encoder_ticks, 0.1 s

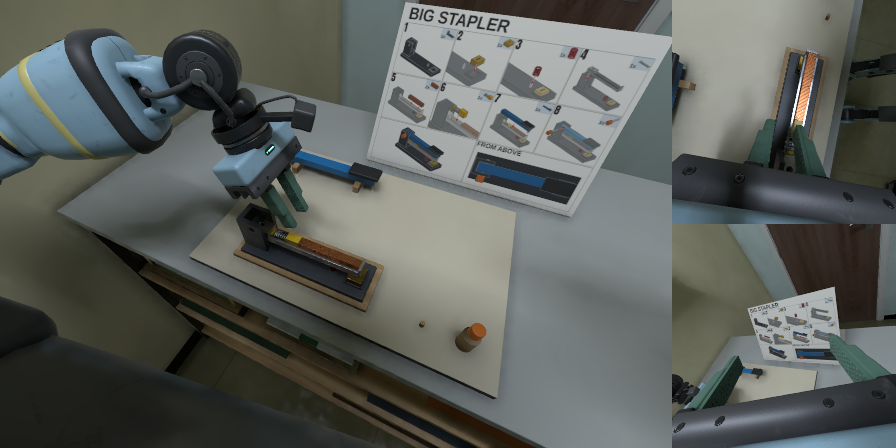R joints 101 62 -16 129 75 -84 -131, 490 -280 1194, 85 36 -38, 28 -93 -25, 110. L joints 113 51 -74 112 -78 82 -38, 468 160 902, -7 -39 -92, -99 16 0, 25. Torso joints 338. Base. Head 16 51. Camera 209 21 1232, 60 17 -78, 27 -96 0
3193,2749,1860,3521,2904,1092,561,110,3328,2623,1203,3324,1164,2978,1613,25,338,0,0,2048,2228,2632

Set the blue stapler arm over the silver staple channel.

3194,2748,1860,3520,2905,1091,561,110,3346,2574,1196,3191,1183,2993,1532,25,337,0,0,2048,2227,2632
